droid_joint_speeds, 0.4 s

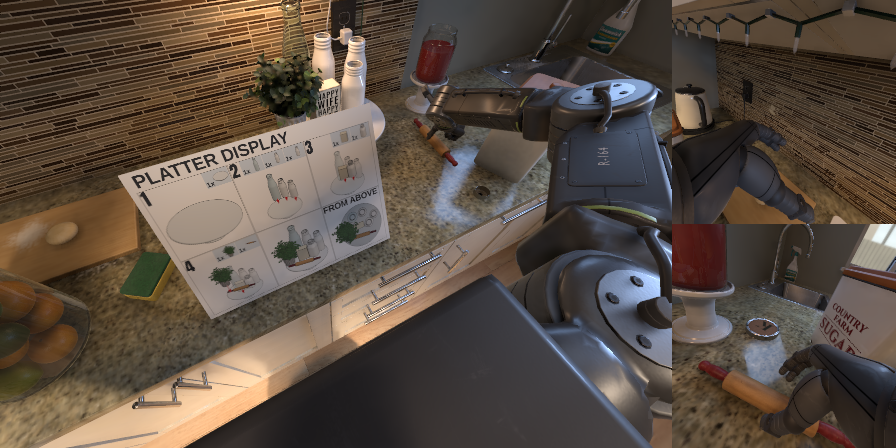R joints 92 64 -120 68 53 -57 130, 565 -610 45, 40 -4 -91, -11 -99 0, 51, tips 13 7 105, 20 72 106, 5 71 105, -8 34 56, -18 33 50. L joints 117 67 -106 115 -132 65 -47, 601 294 317, 66 -41 -63, -54 -84 -2, 76, tips 12 5 105, 20 -83 106, 5 -84 105, -9 -34 55, -18 -33 49. Torso joints 781. Base. Head -27 55. Camera 118 -33 530, 50 -26 -82, -45 -89 0

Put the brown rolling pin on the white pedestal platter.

[-0.16, -0.13, 0.03, -0.21, 0.04, 0.12, 0.01, 0.53, 0.000, 0.011, 0.000, 0.000, -0.014, 0.000, 0.000, -0.014, 0.000, 0.000, 0.000, 0.000, 0.000, 0.000, 0.000, 0.00, 0.00, 0.00, 0.00, 0.00, 0.00, 0.00, 0.06, 0.000, 0.000, 0.000, 0.000, 0.000, 0.000, 0.000, 0.000, 0.000, 0.000, 0.000, 0.000, 0.000, 0.000, 0.000, 0.000, 0.000, 0.000, 0.000, 0.00, 0.00]
